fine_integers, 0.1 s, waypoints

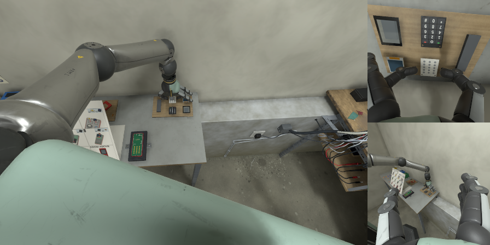R 400 -292 553, 42 90 -15, 91 -42 2, 126, tips 0 -75 145, 23 74 147, 0 74 147, -23 74 147. L 632 263 30, 3 -2 -100, -35 94 -3, 42, tips 0 31 129, 23 -102 129, 0 -29 130, -23 -102 129. Base. Head 19 60. Camera 118 20 752, 47 16 -87, 32 -95 0
39991,-29181,55310,-16502,-10727,-14326,12610,0,-7530,14509,2303,7363,14674,0,7363,14674,-2303,7363,14674,63235,26271,2984,-5505,30677,-332,4208,0,3098,12872,2303,-10227,12933,0,-2880,13048,-2303,-10246,12908,0,0,0,3298,10455

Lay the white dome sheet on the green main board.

40029,-29233,55288,-16503,-10740,-14333,12610,0,-7528,14510,2303,7360,14675,0,7360,14675,-2303,7360,14675,63119,26188,2168,-5505,30682,-334,4200,0,3024,12839,2303,-10281,12875,0,-2910,13058,-2303,-10271,12909,-13,69,3,3153,10318
